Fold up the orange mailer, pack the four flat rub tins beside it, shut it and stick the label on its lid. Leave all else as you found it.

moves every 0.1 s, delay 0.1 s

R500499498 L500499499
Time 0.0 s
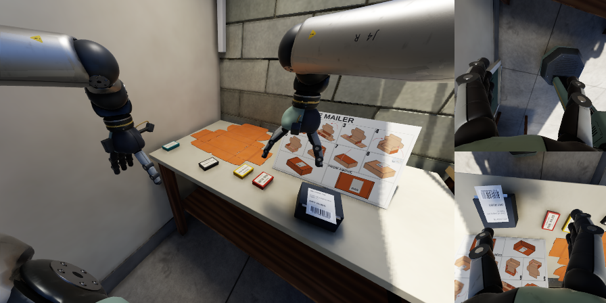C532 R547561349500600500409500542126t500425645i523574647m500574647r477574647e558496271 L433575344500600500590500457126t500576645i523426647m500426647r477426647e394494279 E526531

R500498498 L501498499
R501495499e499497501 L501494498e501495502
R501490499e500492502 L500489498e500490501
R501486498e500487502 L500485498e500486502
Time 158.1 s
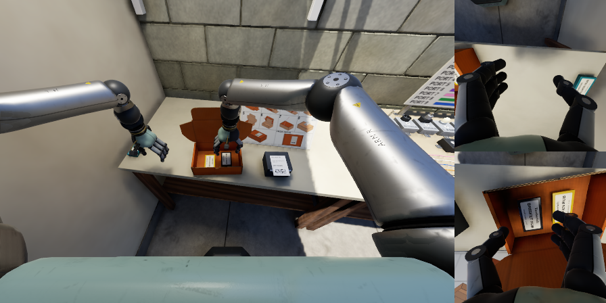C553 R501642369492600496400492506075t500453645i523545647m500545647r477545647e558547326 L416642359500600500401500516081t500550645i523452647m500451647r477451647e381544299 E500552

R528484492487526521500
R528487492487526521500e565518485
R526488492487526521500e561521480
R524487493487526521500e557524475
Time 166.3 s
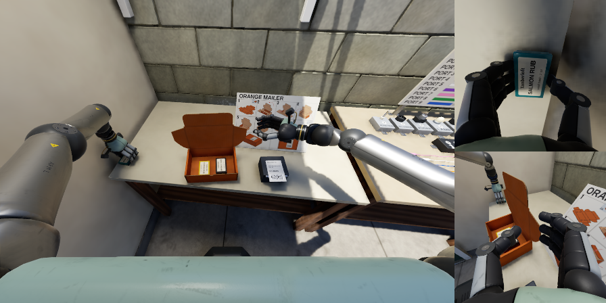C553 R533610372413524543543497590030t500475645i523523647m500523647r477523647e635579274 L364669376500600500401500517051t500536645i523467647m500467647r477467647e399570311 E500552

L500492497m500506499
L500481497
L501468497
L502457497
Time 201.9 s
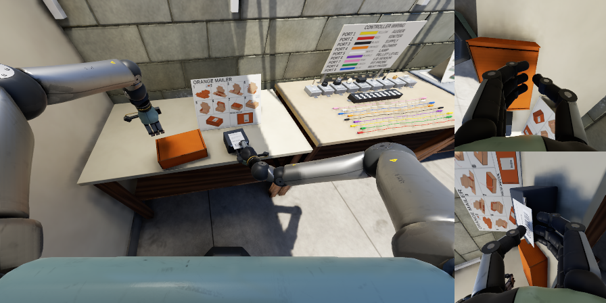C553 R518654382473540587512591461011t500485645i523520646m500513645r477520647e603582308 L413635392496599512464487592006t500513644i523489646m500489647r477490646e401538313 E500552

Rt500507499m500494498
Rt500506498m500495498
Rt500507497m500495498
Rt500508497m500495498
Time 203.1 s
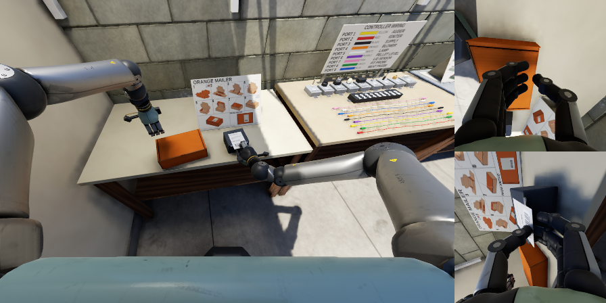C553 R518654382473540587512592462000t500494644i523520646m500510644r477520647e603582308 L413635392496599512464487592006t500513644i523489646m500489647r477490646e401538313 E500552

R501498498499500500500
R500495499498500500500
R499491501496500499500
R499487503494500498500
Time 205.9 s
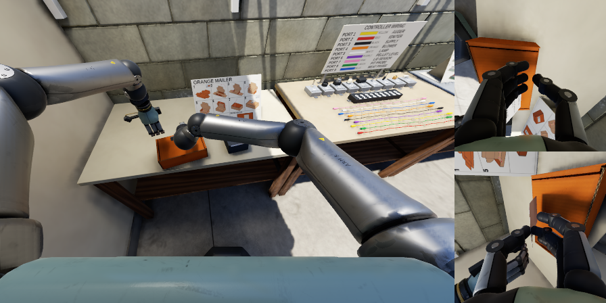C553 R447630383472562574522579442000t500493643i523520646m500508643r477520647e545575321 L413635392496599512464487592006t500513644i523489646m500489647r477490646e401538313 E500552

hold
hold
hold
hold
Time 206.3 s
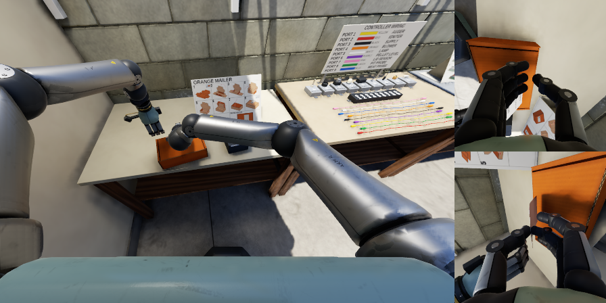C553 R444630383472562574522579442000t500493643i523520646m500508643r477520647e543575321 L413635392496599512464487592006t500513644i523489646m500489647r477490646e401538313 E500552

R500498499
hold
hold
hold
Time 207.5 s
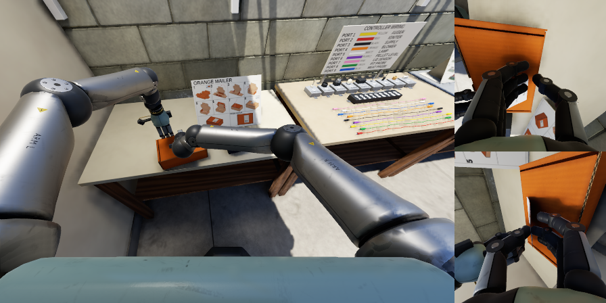C553 R445641381471562573523579443000t500493643i523520646m500508643r477520647e543578320 L423645397498600507464493593006t500513644i523489646m500489647r477490646e415549320 E500552

R503508495 L536508504
R502507495 L527508500
L515508498
R500501498 L506508497
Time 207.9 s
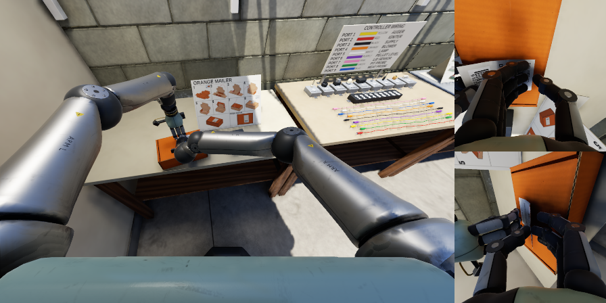C553 R446645379471562573522579443000t500493643i523520646m500508643r477520647e543580319 L437650399498600506464493593006t500513644i523489646m500489647r477490646e427553323 E500552

R500500500 L501507497
R500500500 L501506497
R501500500 L501506498
L501507498
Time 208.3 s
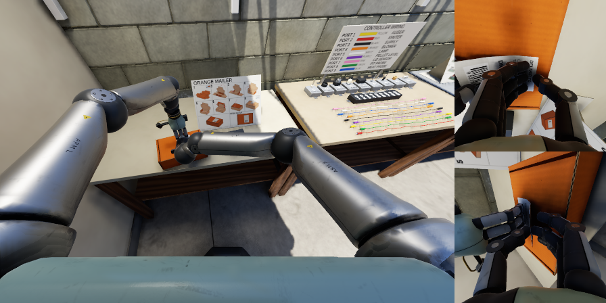C553 R445646379471562573523579443000t500493643i523520646m500508643r477520647e543580320 L439653399498600507463493593006t500513644i523489646m500489646r477490646e429556324 E500552

L501507498i500499501r500499501
R500500501 Lm500499501r500498501
Li500498502
Lm500498502
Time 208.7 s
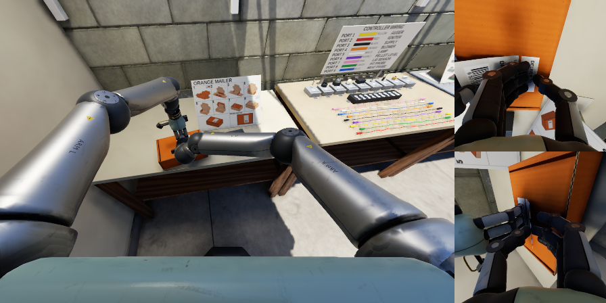C552 R445646380471562573523579443000t500493643i523520646m500508643r477520647e543580320 L439653400498600507463493593005t500513644i523490645m500490646r477491646e430557325 E500552

hold
Li500497503m500497502r500497502
R501500501 Lr500496502
Li500496503
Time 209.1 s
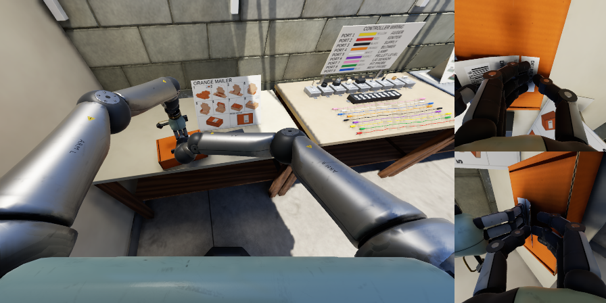C552 R445646380471562573523579443000t500493643i523520646m500508643r477520647e543580320 L439653400497600506463493593005t500513644i523491646m500491646r477491646e430557325 E500552

Lm500496502
Li500496502
Li500495502r500495501
Lm500496502
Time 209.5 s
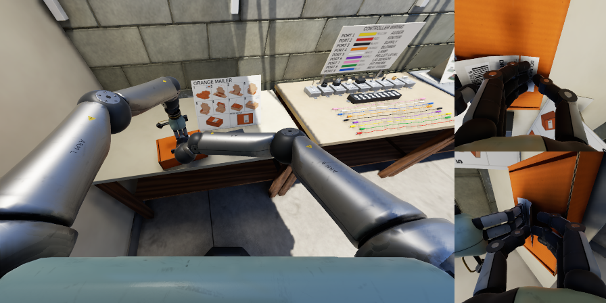C552 R445646380471562573523579443000t500493643i523520646m500508643r477520647e543580320 L439653400497600506463493593005t500513644i523490646m500490646r477490646e430557325 E500552

Rt500504499m500503499 Lr500495501
Rt500505500 Lr500496502
Rt500505500 Li500495503m500495503
Rt500504500m500503499 Lr500497502
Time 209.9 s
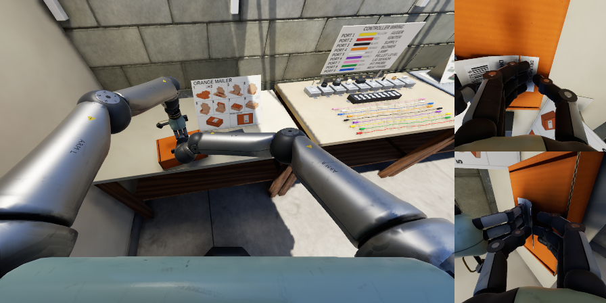C552 R445646380471562573522579443000t500495643i523520646m500510643r477520647e543580320 L439653400497600507463493593005t500513644i523490646m500490646r477488646e430557325 E500552

Rm500503500 Li500495503
Rt500500499m500503500 Lm500495502
Li500494502r500498501
Rt500498499m500506501
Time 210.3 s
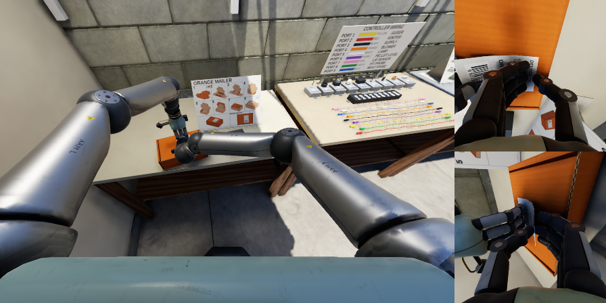C552 R445646380471562573522579443000t500498643i523520646m500514643r477520647e543580320 L439653400497600507463493593006t500513644i523490647m500490647r477488647e430556325 E500552

Rt500498500m500506502
Rm500507502
Rm500506502 Lr500499501
Rm500505501
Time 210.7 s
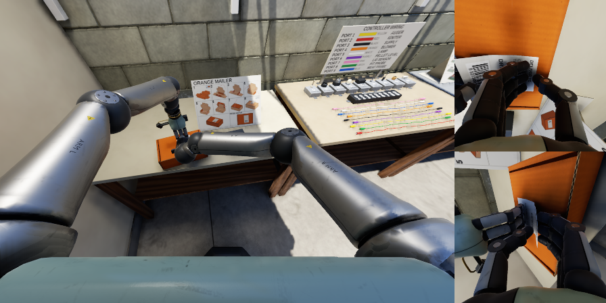C552 R445646380471562573522579443006t500496642i523520646m500520644r477520647e543580320 L439653400498600507464493593006t500513644i523489647m500489647r477488647e430556325 E500552

Rm500503500 Lm500495501
Rm500500499
Rm500498499 Li500494502
R502500499m500495498 L501509498r500499501
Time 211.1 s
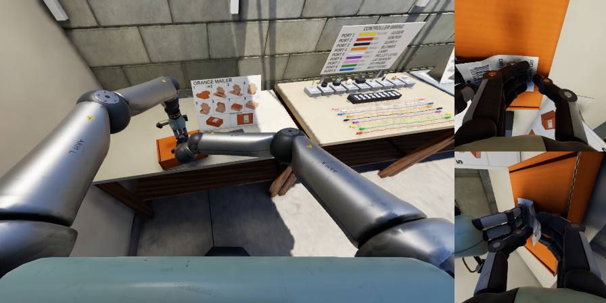C552 R445646380471562573522579443010t500496642i523520646m500524645r477520647e543580320 L439653400498600507464493593006t500513644i523489646m500489647r477488647e430556325 E500552

R502500497m500494498
R502501497m500494498 Lr500500501
R502500496
R502499496m500497499 Li500494503
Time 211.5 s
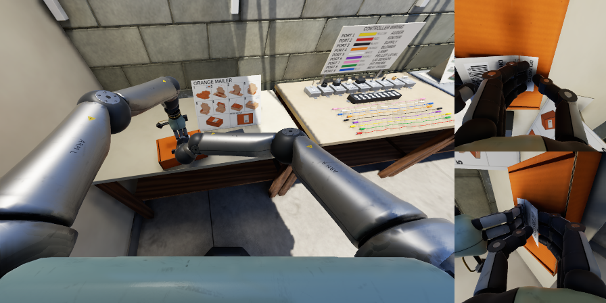C552 R446647380471561573522579443005t500496642i523520646m500519644r477520647e543580320 L439653400498600507464493593007t500513644i523489646m500488646r477488647e430557325 E500552

R502499495m500500499 Lm500497502
R503499494m500503500
R503498493m500504500
R504498491m500503499 Lr500501500
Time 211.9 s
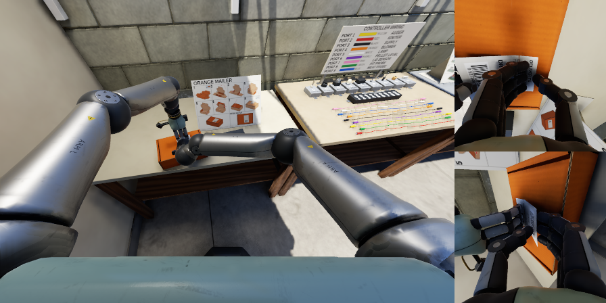C553 R446647379471561574522579443005t500496642i523520646m500519644r477520647e544580320 L439653400498600506464493593007t500513644i523489647m500488647r477488647e430556325 E500552

R505497488m500503499 Lm500498502
R506495486500500500500m500501500 Lr500502500
R506495487m500498501
R505495486
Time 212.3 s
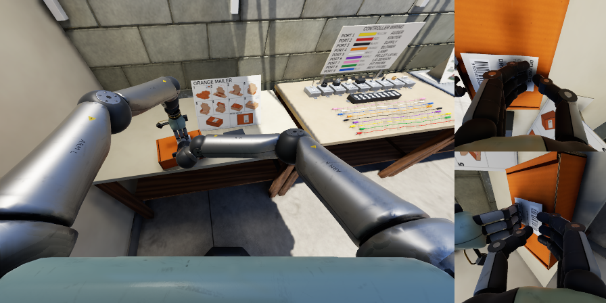C552 R448646375471561574522579443009t500496642i523520646m500522644r477520647e547581321 L438653400498600506464493593006t500513644i523490646m500489647r477489647e430557325 E500552

R504497490m500497501
Rm500498501 Li500493503
hold
Rm500500501
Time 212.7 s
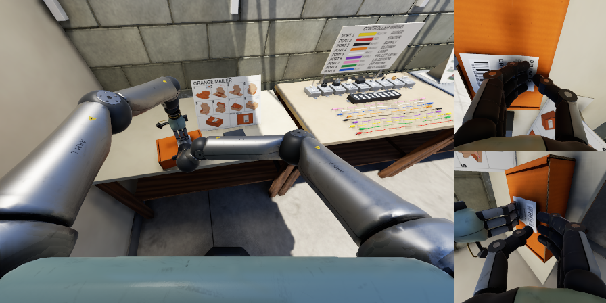C552 R449644370471561574522579443006t500496642i523520646m500519646r477520647e549582321 L438653400498600506464493593006t500513644i523490647m500489647r477489647e430557325 E500552

Li500492503
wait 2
R500501499 Lm500498502
Lm500498502
Lm500498501
Lr500500499
hold
R503498500 L500507498i500491503
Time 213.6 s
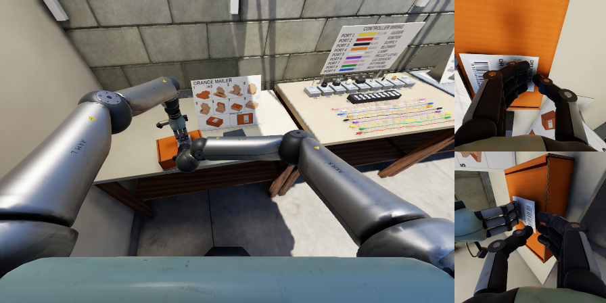C552 R449645370471561574522579443006t500496642i523520646m500520646r477520647e549582321 L438653400497600506464493593007t500513644i523490646m500489647r477490646e430557325 E500552

R509496498 L500501498
R517494498 L499498500r500500501
R527491500 L498497503500500500500
R536488504 L498499504m500501500
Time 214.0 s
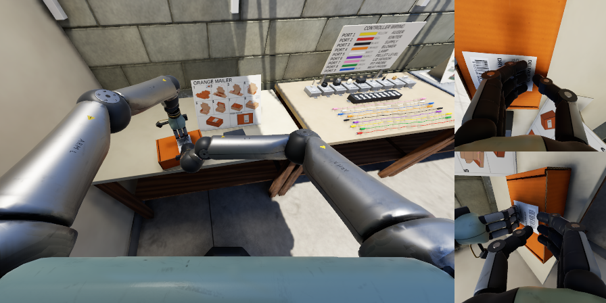C553 R455643369471561573522579443006t500496642i523520646m500520646r477520647e553582320 L438652400497600506464493593008t500513644i523485648m500487648r477489646e430556324 E500552

R542488510 L500504502i500499500m500502499
R544490514 L500507499i500502500
R544490516 L500508499i500504499
R543489517 L500508499i500505500
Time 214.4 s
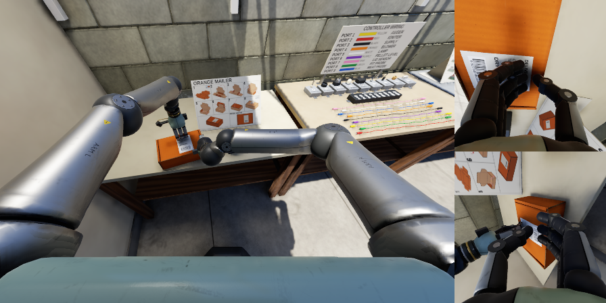C552 R472638375471561574522579443006t500496642i523520646m500520646r477520647e569578322 L437652402497600506463494593007t500513644i523482648m500489647r477489647e436559325 E500552

R543490517 Li500506500
R534492513 L500506499i500507500
R518496506 L500502499i500507500
R504498502 L500498496i500507500
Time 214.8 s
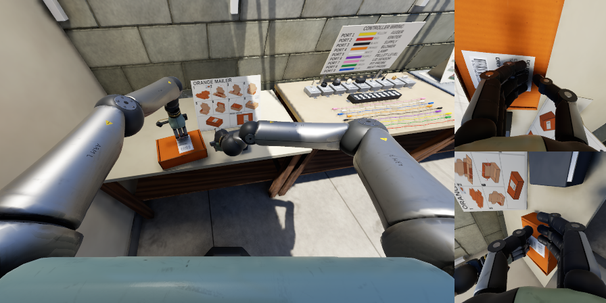C552 R489634381471561574522579443006t500496642i523520646m500520646r477520647e585572320 L437653402497600505463494593006t500513644i523486647m500489647r477489647e436560325 E500552

L502496487
L506495480i500503499
L508498476i500499500
L508503479i500498500
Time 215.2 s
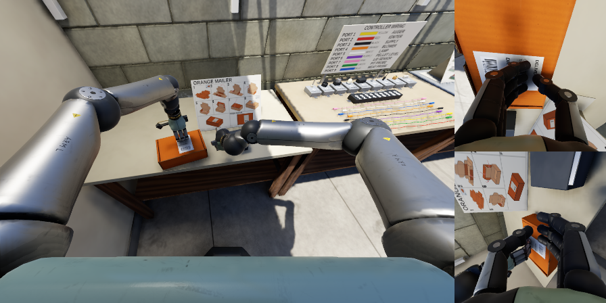C553 R489634380471561574522579443006t500496642i523520646m500520646r477520647e588571319 L440652396497600506464493593006t500513644i523492647m500489647r477489647e425554323 E500552

L505506488
L502507495
L501506498i500498500r500499500
L500506499
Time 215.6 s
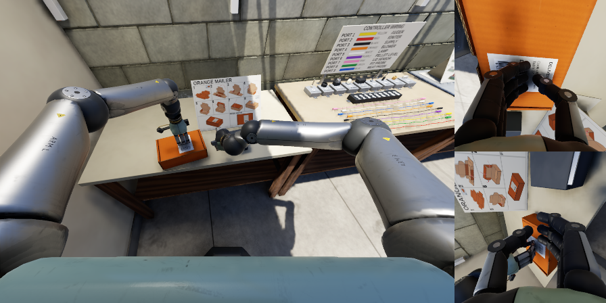C553 R489634381471561574522579443006t500496642i523520646m500520646r477520647e587571320 L441653392497600507464493593005t500513644i523491646m500490646r477491646e419553322 E500552

Li500496501
L500504499t500500501
L501500498m500499501r500497501
L502496494i500496502
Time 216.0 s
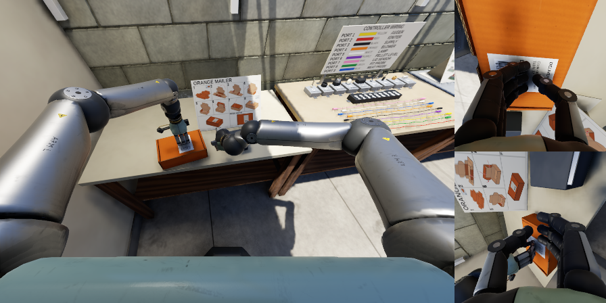C553 R489634381471561574522579443006t500496642i523520646m500520646r477520647e587571320 L441653392497600506464493593005t500513645i523491646m500490646r477490646e419554322 E500552

L505494487i500496501m500498501
L506494482i500499500m500499500r500500501
L507499480i500501500m500501500r500501500
L506504482m500501500
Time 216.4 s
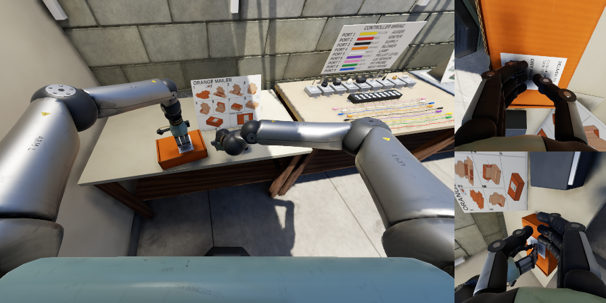C553 R489634380471561574522579443006t500496642i523520646m500520646r477520647e587571319 L443652386497600507464493593007t500513645i523487647m500488647r477488647e414551320 E500552

L504508490
L502507496
L501506499
L501506499m500499500
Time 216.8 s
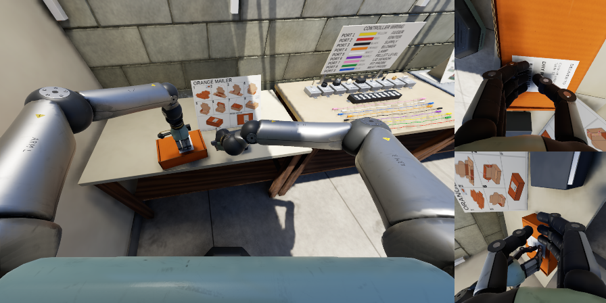C553 R489634381471561574522579443006t500496642i523520646m500520646r477520647e587571320 L445653383497600507464493593005t500513645i523489646m500490646r477489646e411552320 E500552

hold
Lt500500499
Lm500498500
hold
R501495500t500486502i500497500m500497500r500497499 L500501499t500503500i500496501m500495501r500495501
R503484501t500482502i500501500m500501500r500501499 L498489498t500507500i500491501m500490501r500491501
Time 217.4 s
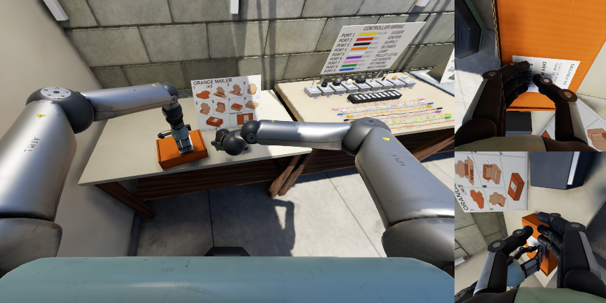C553 R489634381471561574522579443006t500496642i523520646m500520646r477520647e587571320 L445654383497600506464493593006t500513644i523490646m500489646r477490646e412552320 E500552

R509477503t500481502i500504500m500504500r500504500 L492477495t500510501i500486501m500486501r500486501
R523479506t500483501i500509500m500509500r500509500 L480470488t500511500i500488500r500488500
R529486508t500486500i500511500m500511500r500511500 L470473480t500512500i500489500m500490500r500489500e469482484
R517494504t500486500i500512500m500512500r500512500 L466476478t500512500i500490500m500491500r500490500e468483481
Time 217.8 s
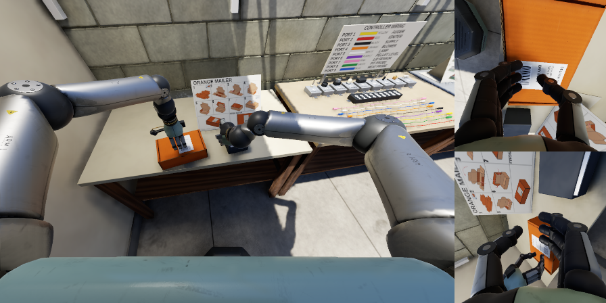C553 R496626383471561574522579443031t500476645i523524646m500524646r477524646e592568318 L438644379497600507464493593028t500523645i523477647m500476647r477477647e405547316 E500552

R505498501t500487500i500512500m500512500r500512500 L463478479t500512500i500489500m500490500r500489500
Rt500487500i500512500m500512500r500512500 L461478479t500513500i500489500m500489500r500489500
Rt500489500i500510500m500510500r500510500 L462479479t500513500i500488500m500488500r500488500
L464478479t500511500i500491500m500490500r500491500e476484476
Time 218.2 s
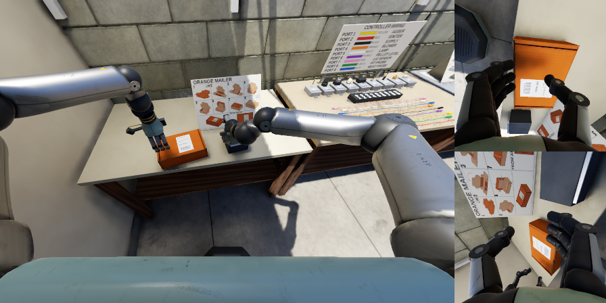C553 R499624384471561574522579443059t500461645i523538647m500538647r477538646e596566317 L422634370498600507464493593053t500536645i523465647m500465647r477465647e389540306 E500552

L471482481t500507500e482483479
L485489489
hold
hold
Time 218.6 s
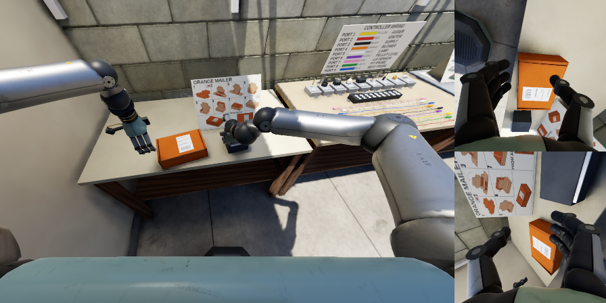C553 R499624384471561574522579443069t500456645i523542647m500542646r477542646e596566317 L412628365498600507464493593069t500544645i523458647m500457647r477458647e381534297 E500552

hold
hold
L501499498
R501498497
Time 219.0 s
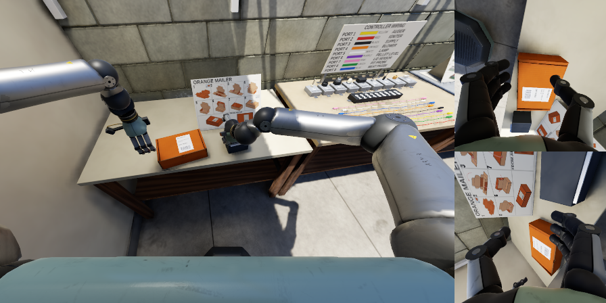C553 R498624384471561574522579443069t500456645i523543647m500543646r477542646e596566317 L412628365497600506464493593069t500544645i523458647m500457647r477458647e381534297 E500552

L501499498
R501498499
hold
hold
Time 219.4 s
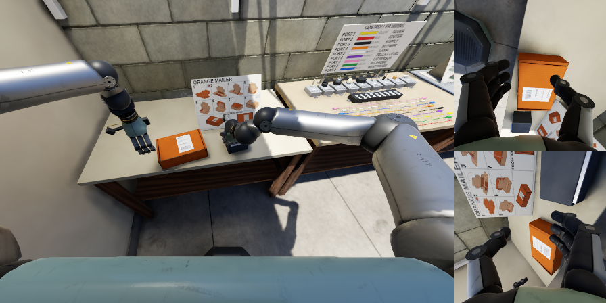C553 R499624384471561574522579443069t500456645i523543647m500543646r477542646e596566317 L412628364497600506464493593069t500544645i523458647m500457647r477458647e381534297 E500552

hold
hold
hold
hold
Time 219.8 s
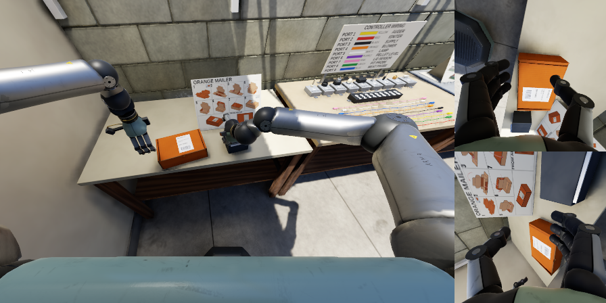C553 R499624384471561574522579443069t500456645i523543647m500543646r477542646e596566317 L412628364497600506464493593069t500544645i523458647m500457647r477458647e381534297 E500552

hold
hold
hold
hold
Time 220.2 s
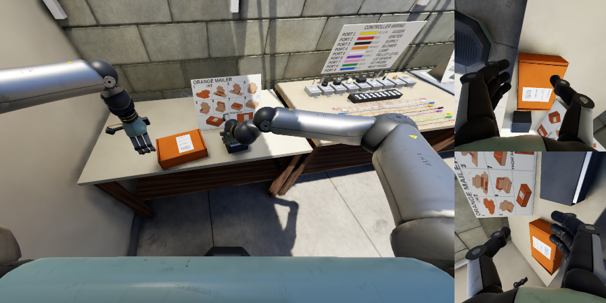C553 R499624384471561574522579443069t500456645i523543647m500543646r477542646e596566317 L412628364497600506464493593069t500544645i523458647m500457647r477458647e381534297 E500552

done
